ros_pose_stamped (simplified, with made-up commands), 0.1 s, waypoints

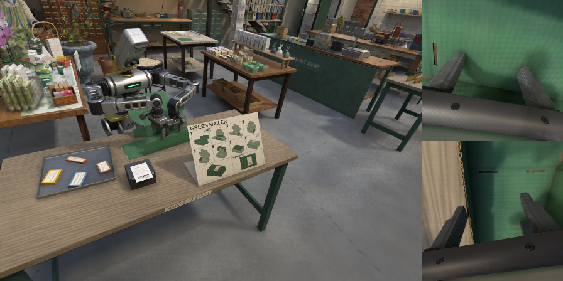R 487 -69 92, -2 1 -100, -100 -6 2, 75. L 434 77 15, -7 1 -100, -15 -99 0, 75. Base. Camera 1441 -653 806, -56 61 -56, 70 71 7
right_pose: {position: {x: 0.4874, y: -0.0687, z: 0.0922}, orientation: {x: 0.727, y: -0.687, z: -0.013, w: 0.003}}
right_gripper: {position: 0.0750}
left_pose: {position: {x: 0.4340, y: 0.0770, z: 0.0153}, orientation: {x: -0.997, y: 0.073, z: 0.035, w: 0.003}}
left_gripper: {position: 0.0749}
base: {forward: 0.0000, left: 0.0000, turn_left: 0.000}

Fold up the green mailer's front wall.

right_pose: {position: {x: 0.4833, y: -0.0679, z: 0.0797}, orientation: {x: 0.731, y: -0.682, z: -0.029, w: 0.020}}
right_gripper: {position: 0.0740}
left_pose: {position: {x: 0.4348, y: 0.0775, z: 0.0038}, orientation: {x: -0.997, y: 0.069, z: 0.043, w: 0.004}}
left_gripper: {position: 0.0751}
base: {forward: 0.0001, left: 0.0003, turn_left: 0.001}
